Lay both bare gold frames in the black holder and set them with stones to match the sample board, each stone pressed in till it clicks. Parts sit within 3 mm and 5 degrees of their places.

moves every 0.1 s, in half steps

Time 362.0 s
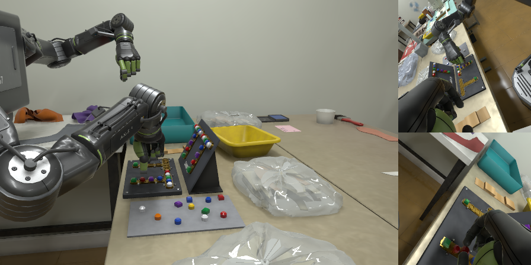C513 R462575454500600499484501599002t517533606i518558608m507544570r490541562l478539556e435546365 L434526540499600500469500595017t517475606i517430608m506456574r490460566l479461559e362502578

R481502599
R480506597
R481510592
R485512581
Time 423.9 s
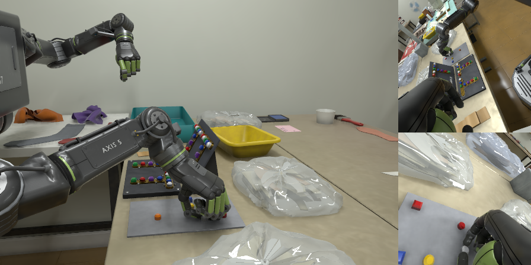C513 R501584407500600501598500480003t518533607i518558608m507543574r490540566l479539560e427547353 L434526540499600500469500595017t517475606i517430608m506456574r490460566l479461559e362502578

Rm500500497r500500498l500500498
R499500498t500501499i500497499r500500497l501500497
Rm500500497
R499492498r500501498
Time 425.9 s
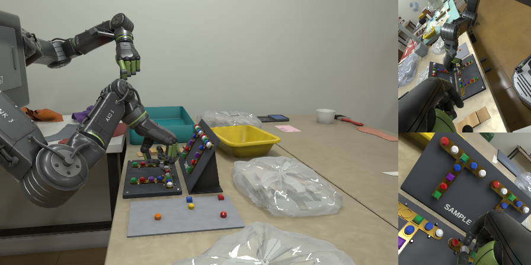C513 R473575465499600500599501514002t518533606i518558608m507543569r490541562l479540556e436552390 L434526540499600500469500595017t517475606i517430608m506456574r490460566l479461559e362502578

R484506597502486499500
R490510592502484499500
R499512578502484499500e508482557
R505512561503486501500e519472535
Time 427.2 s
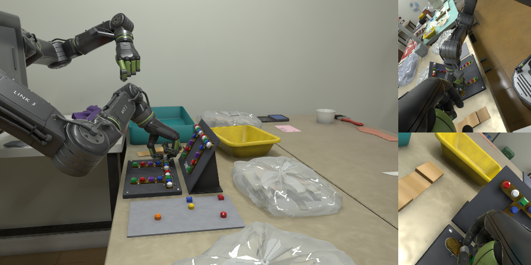C513 R472579491499600501595500532002t518533606i518558608m507543569r490541562l479540556e440546407 L434526540499600500469500595017t517475606i517430608m506456574r490460566l479461559e362503578

hold
R498502496t500501500i501496498
R498502496
hold
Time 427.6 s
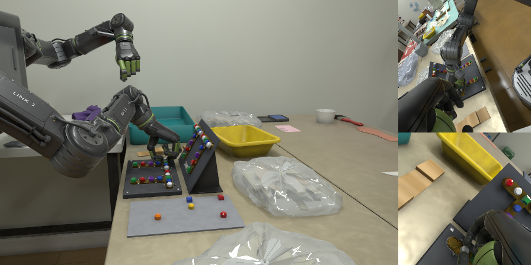C513 R473581491500600501595500532002t518534606i518558608m507543569r490541562l479540556e440546407 L434526540500600500469500595017t517475606i517430608m506456574r490460566l479461559e362503578

Ri500497499
R499504498t499500500i500499500
Rt500499500i500501500
Rt500496501i500503500
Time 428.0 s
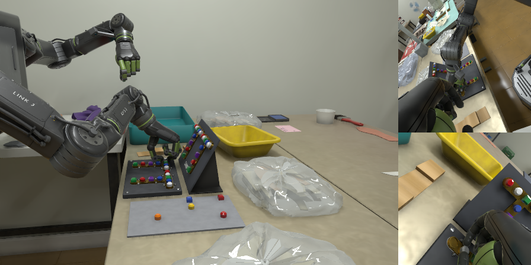C513 R473581492499600501595500532002t517533605i518559608m507543569r490541562l479540556e440546407 L434526540500600500469500595017t517475606i517430608m506456574r490460566l479461559e362503578

R498500496t500494501i499505500
R498488496t500494502i499507500m500500502r500500502l500500501
R498478496t500498500m500500504l500500502
R491478491i500502500r500499503
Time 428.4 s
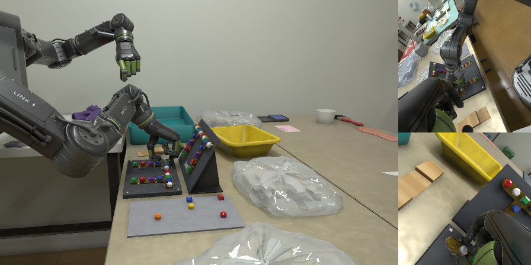C513 R473579491499600501595500532012t517527607i517566608m507543571r490541563l478540557e440546407 L434526540499600500469500595017t517475606i517430608m506456574r490460566l479461559e362503578

R484486488t500501499r500500502
R483496486m499500501r500500502l500499501
R484504488r500500501
R490514494m500500501
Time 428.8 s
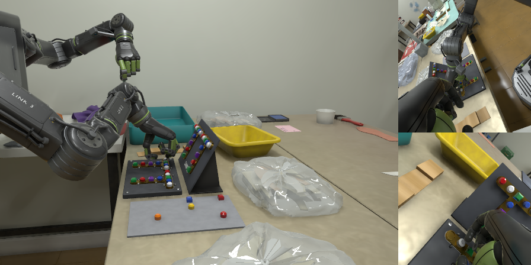C513 R470578489499600501595500532011t518528606i518566608m506543573r490541566l478539559e440547404 L434526540500600500469500595017t517475606i517430608m506456574r490460566l479461559e362503578

R496520497l501500501
R496526497
R494530497
R494528497
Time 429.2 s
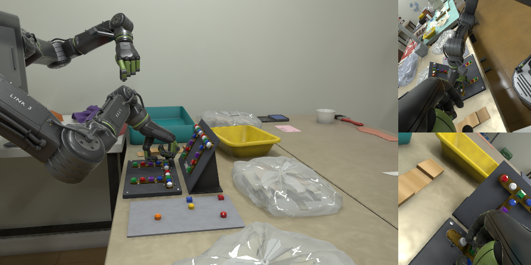C513 R470580489501600502595498532011t518528606i518564604m506543574r490540566l479539559e439548404 L434526539500600500469500595017t517475606i517430608m506456574r490460566l479461559e362503578

Ri499502505
Ri499502506
R493526495t500501500i499503507
R493520495
R493496495i498504508
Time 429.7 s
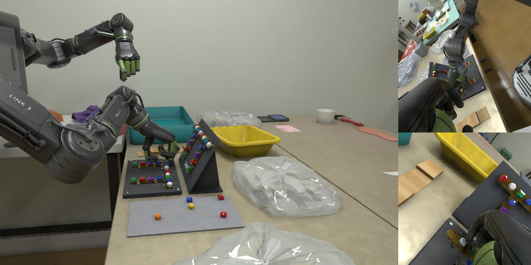C513 R470580489501600502595498532010t518529606i518564606m506543574r490540566l479539559e439548404 L434526540500600500469500595017t517475606i517430608m506456574r490460566l479461559e362503578

R490472494e512484505
R479472482496498502500i499504505
R468480465498496501500i500500499
R461490437500496500500i501498496
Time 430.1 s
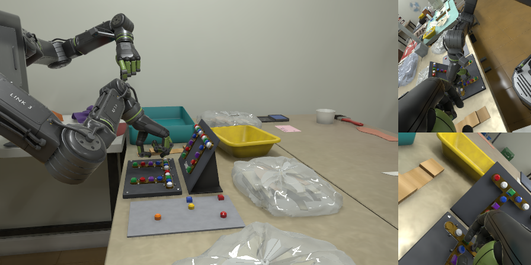C513 R465575484500600501594500534011t518529606i517568611m506543574r490540566l479539559e440547401 L434526540499600500469500595017t517475606i517430608m506456574r490460566l479461559e362502578

R467490413500496500500
R485494397501494502500
R506496388i500499499e495496389
R523498383498496501500e494484383
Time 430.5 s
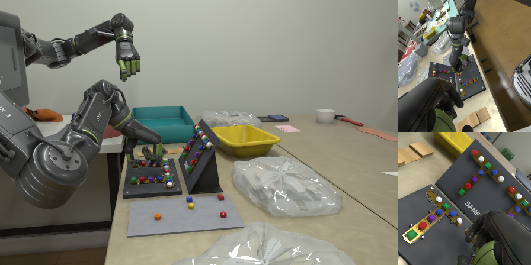C513 R463575461500600501593500537010t518529606i517566608m506543574r490540566l479539559e438549380 L434526540500600500469500595017t517475606i517430608m506456574r490460566l479461559e362503578

R534500386498494501500e487476387
R544502392t500499500e481470392
R555502395500496500500
R562502401500496500500
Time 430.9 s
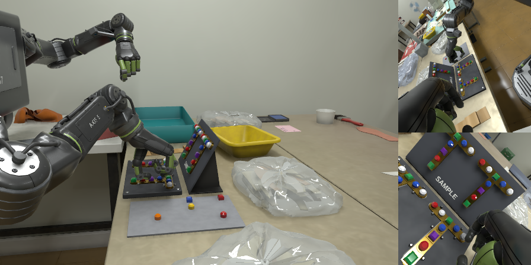C513 R474575438499600501592500540011t518528606i517565608m506543574r490540566l479539559e434543357 L434526540500600500468500595017t517475606i517430608m506456574r490460566l479461559e362502578

R569504404500496500500
R577506411500496500500
R583506417502496499500
R587506426502496499500
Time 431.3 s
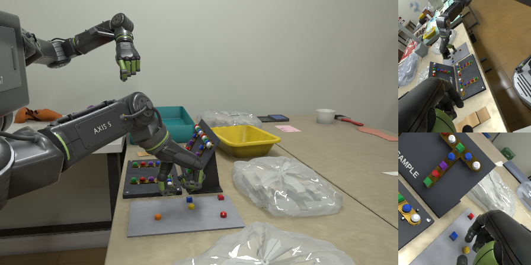C513 R491577420499600501590501543011t518528606i517565608m506543574r490540566l479539559e430535343 L434526540500600500468500595017t517475606i517430608m506456574r490460566l479461559e362502578

R590506436499496498500
R582506454499496498500
R570506469502496499500e519486510
R551504481502496499500
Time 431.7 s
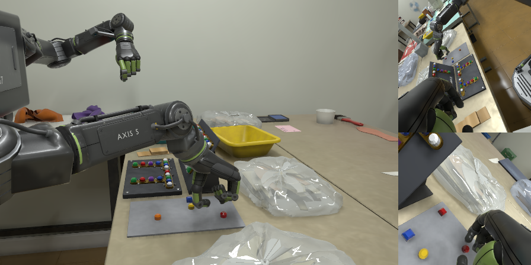C513 R508579411499600501589501546011t518528606i517565608m506543574r490540566l479539559e433532344 L434526540499600500468500595017t517475606i517430608m506456574r490460566l479461559e362502578

R533500489499496498500
R516500496
hold
hold
hold
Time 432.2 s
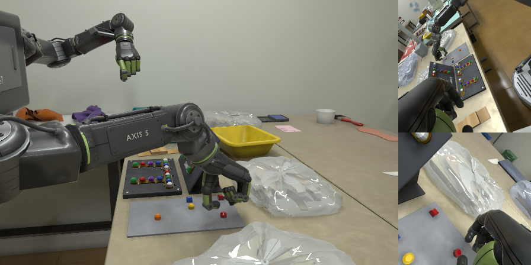C513 R511579411499600500588500547011t518528606i517565608m506543574r490540566l479539559e435531345 L434526540500600500469500595017t517475606i517430608m506456574r490460566l479461559e362502578

hold
R496514497
R495528498
R496526500
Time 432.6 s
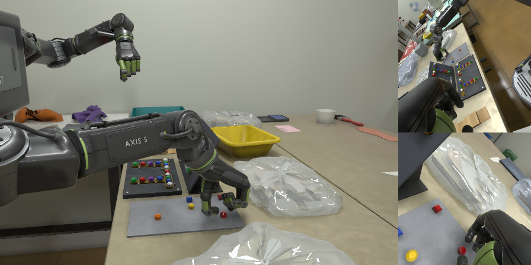C513 R511583411499600500588501547011t518528606i517565608m506543574r490540566l479539559e435532345 L434526540499600500469500595017t517475606i517430608m506456574r490460566l479461559e362502578

R497514499
R499506498
hold
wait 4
R499496498
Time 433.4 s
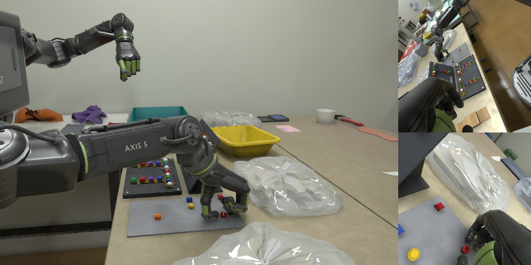C513 R511585411499600500588500547011t518528606i517565608m506543574r490540566l479539559e434533346 L434526540499600500469500595017t517475606i517430608m506456574r490460566l479461559e362502578

hold
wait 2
Rt500505500i501495500
R498498501
Ri501495500
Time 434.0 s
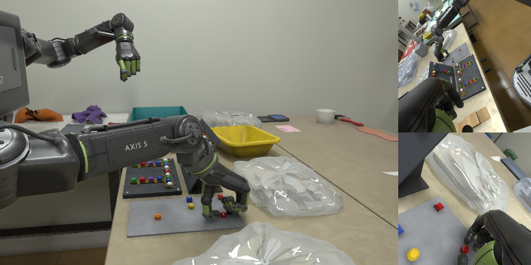C513 R511584411499600500588500547006t518532606i518562608m506543574r490540566l479539559e434533346 L434526540499600500469500595017t517475606i517430608m506456574r490460566l479461559e362502578

Rt500502500i500495500
Ri500495500
Rt500499500i500499500
Rt500499499i500499499m500500499r500500499l500500499
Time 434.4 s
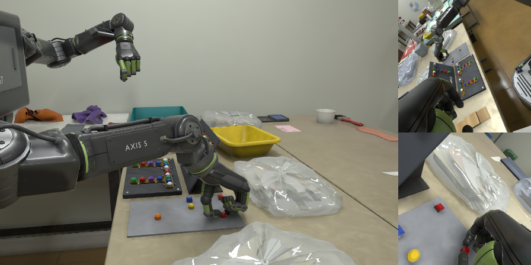C513 R511584411499600500588500547003t518533607i518558608m507543574r490540566l479539559e434533346 L434526540499600500469500595017t517475606i517430608m506456574r490460566l479461559e362502578

Rt500500499m500500497r500500497l500500498
Rt500502499i500498499l500500497
Rm500500497r500500497
R499490498
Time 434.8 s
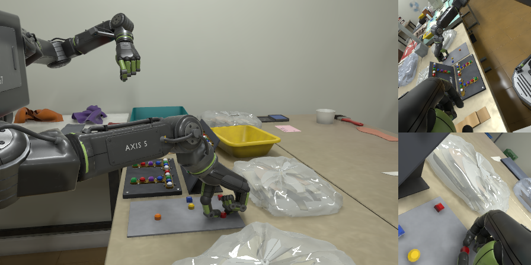C513 R511584411499600500588500547002t518533606i518558608m507543571r490540563l479539557e434533346 L434526540499600500469500595017t517475606i517430608m506456574r490460566l479461559e362502578

R499476498
R487470500m500500499
R464478508500498500500i500497499
R439484522
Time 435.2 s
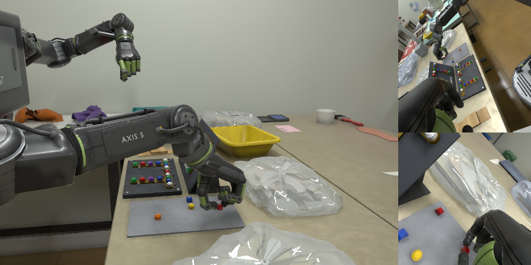C513 R508580412500600500588500548002t518533606i518558608m507543570r490540562l479539556e433532344 L434526540499600500469500595017t517475606i517430608m506456574r490460566l479461559e362502578

R421484535
R414484551
R415484562
R422486571
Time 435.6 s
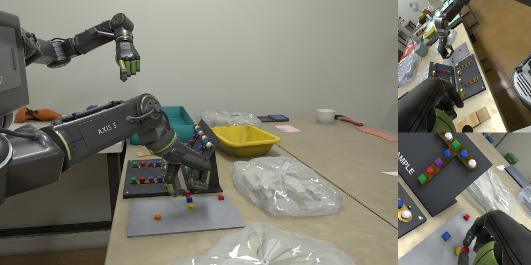C513 R490577422500600500588500548002t518533606i518558608m507543569r490540562l479539556e431534343 L434526540499600500469500595017t517475606i517430608m506456574r490460566l479461559e362502578

R428488577
R433492582e521526552
R437494586e525526564
R446492590
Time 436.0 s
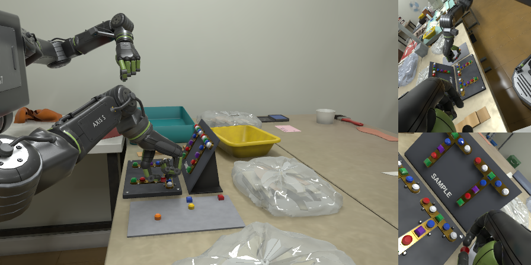C513 R476575440500600500588500548002t518533606i518558608m507543569r490540562l479539556e435540354 L434526540499600500469500595017t517475606i517430608m506456574r490460566l479461559e362502578

R450494593
R455496594501498502500
R462498598
R471502598
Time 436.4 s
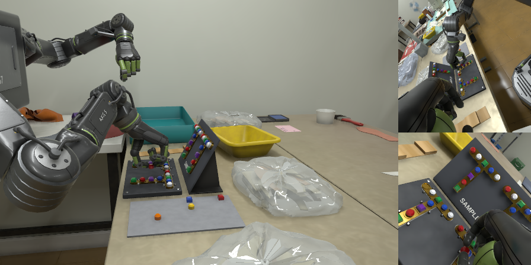C513 R466574461499600501588501548002t518533606i518558608m507543569r490540562l479539556e439546374 L434526540499600500469500595017t517475606i517430608m506456574r490460566l479461559e362502578

R479504600e514506602
R489506601e512498603
R502506601e506494599
R515510592e501490590
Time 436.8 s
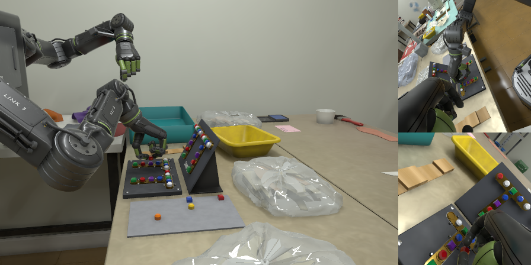C513 R464576483499600500587501548002t518533606i518558608m507543569r490540562l479539556e441547395 L434526540499600500469500595017t517475606i517430608m506456574r490460566l479461559e362503578

R529512575
R534512554
R530508534e506484533
R520504516e510482515
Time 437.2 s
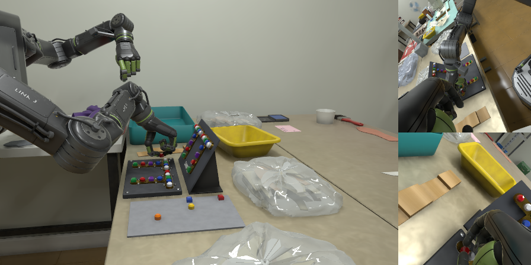C513 R470579496499600500587501549002t518533606i518558608m507543569r490540562l479539556e442543408 L434526540500600500469500595017t517475606i517430608m506456574r490460566l479461559e362503578

R511500503
hold
hold
hold
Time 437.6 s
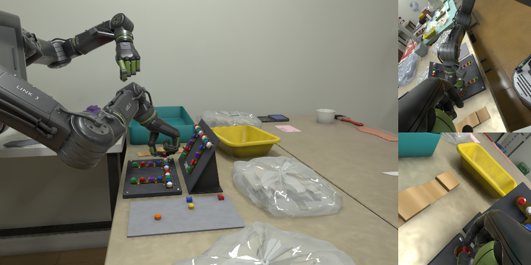C513 R472579497499600500587501549002t518533606i518558608m507543569r490540562l479539556e443542408 L434526540500600500469500595017t517475606i517430608m506456574r490460566l479461559e362502578

R497508499
R497514499e503496501
R499510498e504494500
Re503496501
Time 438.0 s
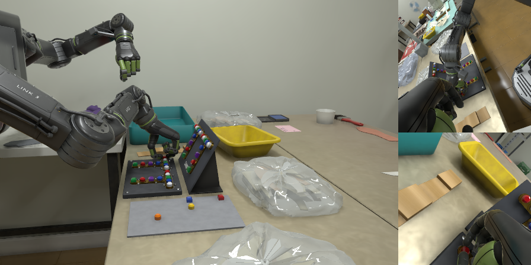C513 R471581497499600501587501549002t518533606i518558608m507543569r490540562l479539556e443542408 L434526540500600500469500595017t517475606i517430608m506456574r490460566l479461559e362502578

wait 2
R499502498i500499499
Rt499500500i500499500
Rt500498500i500502500
R499498498t500495500i499504500
R498488496t500493502i499508500m500500501r500500501l500500501
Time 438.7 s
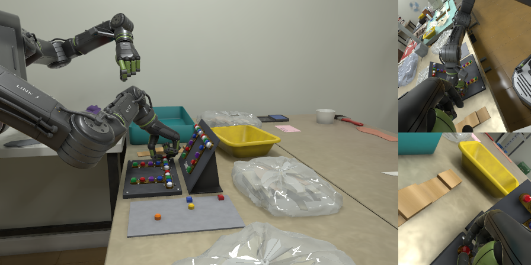C513 R471581497499600500587501548005t518531606i518560608m507543569r490540562l479539556e443542408 L434526540499600500469500595017t517475606i517430608m506456574r490460566l479461559e362502578

R498476496t500496501m500500502r500500502l500500502
R493478490t500499500i500503500m500500504
R486488483t500501499r500500502l500500502
R485496481r500500502
